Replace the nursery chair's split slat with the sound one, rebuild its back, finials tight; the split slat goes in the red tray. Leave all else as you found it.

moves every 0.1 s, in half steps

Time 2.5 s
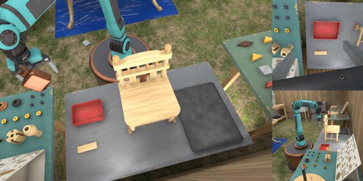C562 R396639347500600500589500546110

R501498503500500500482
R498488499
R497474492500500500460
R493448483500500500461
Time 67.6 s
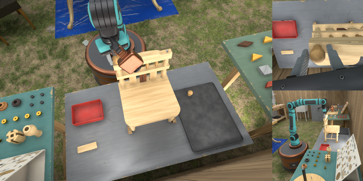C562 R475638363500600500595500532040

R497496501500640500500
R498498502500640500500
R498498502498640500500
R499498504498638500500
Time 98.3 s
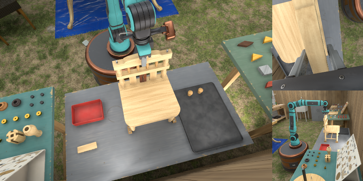C562 R502648369500600500477500597042

R499506504
hold
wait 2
R498496501500500500460
R498498501500500500460
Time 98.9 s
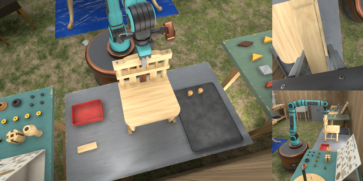C562 R503648369500600500477500597032

R498498501500500500460
R500498502498500500472
hold
hold
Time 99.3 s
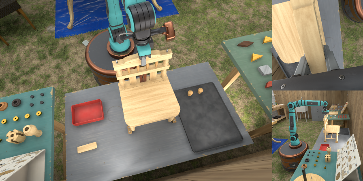C562 R503648369500600500477500597028

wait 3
R498490501
R498482501
R498468501500500500500
R498456501
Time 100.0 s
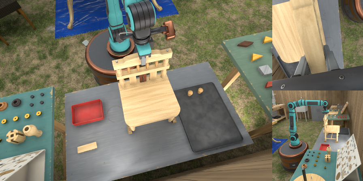C562 R502647369500600500478500597028

R500446502
R500440502
R500442502
R498450501
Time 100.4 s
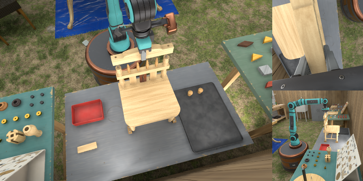C562 R503638369500600500478500597028

R498468501
hold
R500492502
hold
hold
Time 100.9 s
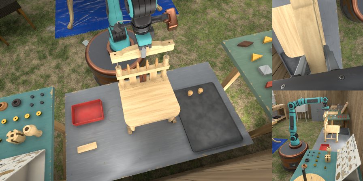C562 R503634369500600500477500597028

R506486501
R518476500
R546472494
R572476490
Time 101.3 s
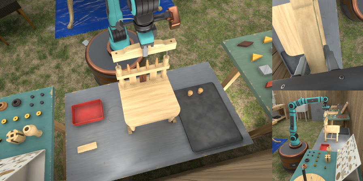C562 R506631369500600500478500597028

R602482485
R619488480
R630492479
R632498479
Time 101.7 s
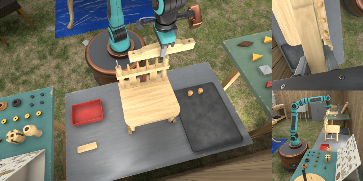C562 R525629365499600500478500597028

R632502479
R632508481
R632516479
R630526478
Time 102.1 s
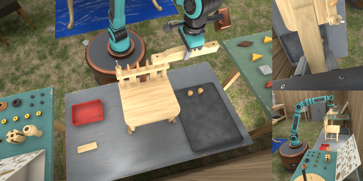C562 R548631361499600500478500597028

R626538479
R621548481
R615558481
R609568482
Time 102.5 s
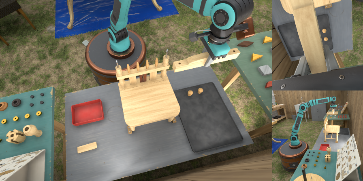C562 R570639357499600500478500597028

R598584485
R585596489
R567610493
R551618493
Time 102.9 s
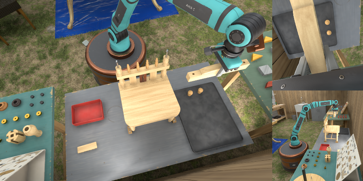C562 R586656355499600500478500597028

R532626495
R519628498500502498500
R506630501
R502630502
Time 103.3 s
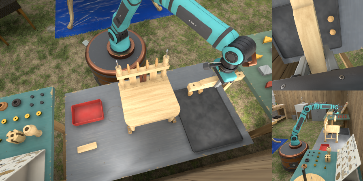C562 R590679354500600500478500598028

R498632502
R498632502
R498632502
R500630502
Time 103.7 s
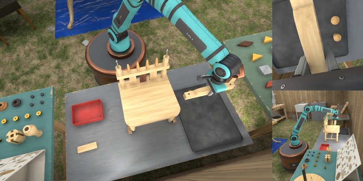C562 R590703354500600500478500598028

R500626502
R499620504
R497608503
R497598503
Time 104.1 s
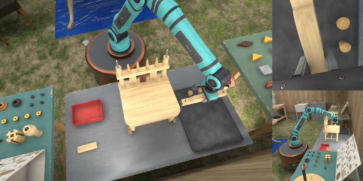C562 R590725354500600500478500598028

R498578502
R498564502
R500546502
R500532502
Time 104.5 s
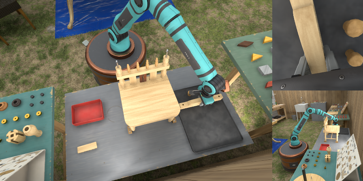C562 R590738354500600500478500598028

R500514502
hold
hold
hold
hold
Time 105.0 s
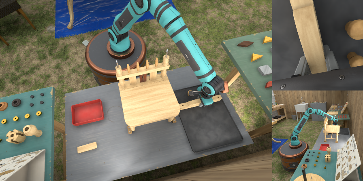C562 R590740354500600500478500598028

R500498500500500500518
hold
hold
hold
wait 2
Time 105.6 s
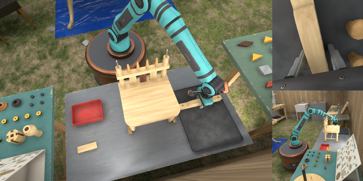C562 R590740354500600500478500598046

R498474502
R498448502
R498408502
R500382502
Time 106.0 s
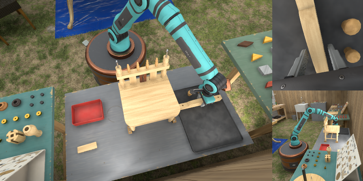C562 R590731354500600500478500598046

R500366502
R500360502
R500360502
R500358502
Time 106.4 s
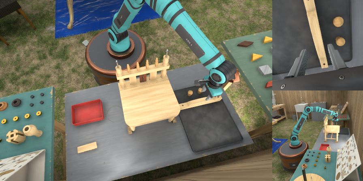C562 R590708354500600500478500598046

R500358502
R498358502
R498360502
R495360503
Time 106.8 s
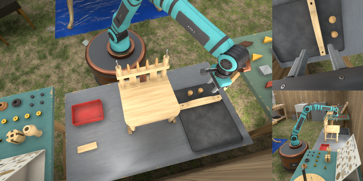C562 R590684354500600500478500598046

R490360506
R480360508
R462366512
R447374519
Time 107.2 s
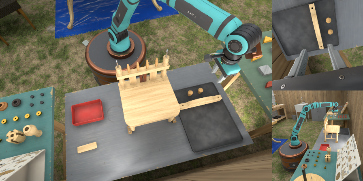C562 R586660355500600500478500598046

R426386527
R411398531
R394416535
R385432538
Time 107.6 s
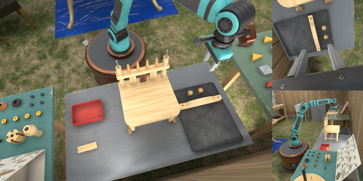C562 R571644360500600500478500598046

R378446542500500500500
R374454541
R370462538
R367466533
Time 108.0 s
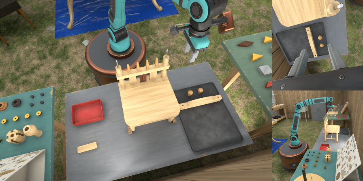C562 R549636366500600500478500598046

R366472529
R363476524
R363482518
R362488511
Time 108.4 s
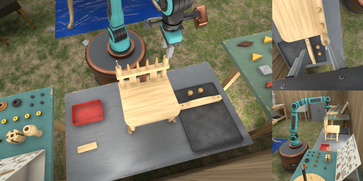C562 R526633370501600500478500598046

R366494504
R375498500
R398500497
R427502497
